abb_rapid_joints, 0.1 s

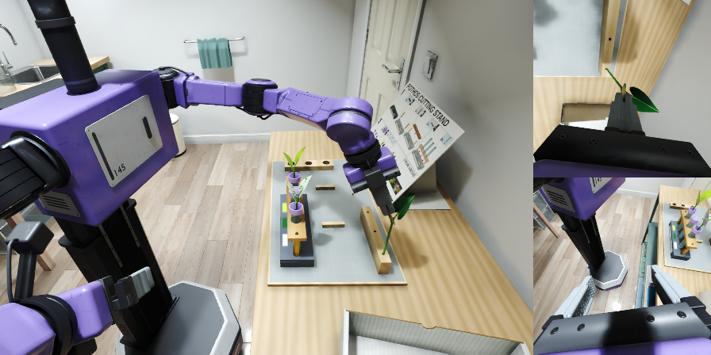R joints 119 93 72 109 96 129 -146, 345 -328 1107, -31 69 -66, 83 54 17, 94. L joints 85 10 104 56 33 93 123, 711 47 1024, 46 -3 -89, 86 28 43, 2. Torso joints 765. Base. Camera 642 -479 1449, -29 77 -57, 95 31 -6
T_ROB_R: MoveAbsJ [119.2,92.7,71.9,109.0,95.9,129.2,-146.2], vmax, fine, tool0;
T_ROB_R: g_MoveTo 94.0;
T_ROB_L: MoveAbsJ [85.5,9.6,104.2,55.9,32.6,93.2,123.4], vmax, fine, tool0;
T_ROB_L: g_MoveTo 2.5;
Set_torso [765.5];
Set_base [0.0,0.0,0.0];

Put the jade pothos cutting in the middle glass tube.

T_ROB_L: MoveAbsJ [89.3,9.3,104.3,55.2,33.9,96.7,121.1], vmax, fine, tool0;
T_ROB_L: g_MoveTo 3.9;
Set_base [0.2,0.0,0.0];
